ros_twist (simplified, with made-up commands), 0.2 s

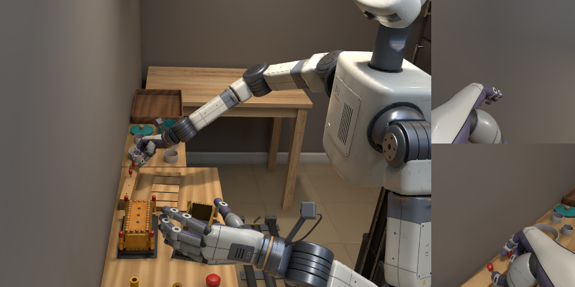R 662 -471 107, 54 32 -78, 50 -87 0, 18, tips 15 24 124, 15 71 125, 7 44 74, -10 40 66, -21 39 59. L 517 317 474, 52 -85 3, -84 -52 -19, 96, tips 15 12 123, 21 -106 124, 4 -106 125, -13 -107 122, -28 -104 102. Base. Camera 575 958 953, -12 -87 -47, -99 11 6

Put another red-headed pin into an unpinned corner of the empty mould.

right_twist: {linear: {x: 0.062, y: 0.033, z: -0.089}, angular: {x: 0.00, y: 0.00, z: 0.00}}
right_gripper: {position: 0.014}
right_thumb: {thumb_x: 0.000, thumb_y: 0.012, thumb_z: 0.000}
right_index: {index_x: 0.000, index_y: -0.013, index_z: 0.000}
right_middle: {middle_x: 0.000, middle_y: 0.000, middle_z: 0.000}
right_ring: {ring_x: 0.000, ring_y: 0.000, ring_z: 0.000}
right_little: {little_x: 0.000, little_y: 0.000, little_z: 0.000}
left_twist: {linear: {x: 0.000, y: 0.000, z: 0.000}, angular: {x: 0.00, y: 0.00, z: 0.00}}
left_gripper: {position: 0.096}
left_thumb: {thumb_x: 0.000, thumb_y: 0.000, thumb_z: 0.000}
left_index: {index_x: 0.000, index_y: 0.000, index_z: 0.000}
left_middle: {middle_x: 0.000, middle_y: 0.000, middle_z: 0.000}
left_ring: {ring_x: 0.000, ring_y: 0.000, ring_z: 0.000}
left_little: {little_x: 0.000, little_y: 0.000, little_z: 0.000}
cmd_vel: {linear: {x: 0.000, y: 0.000}, angular: {z: 0.00}}
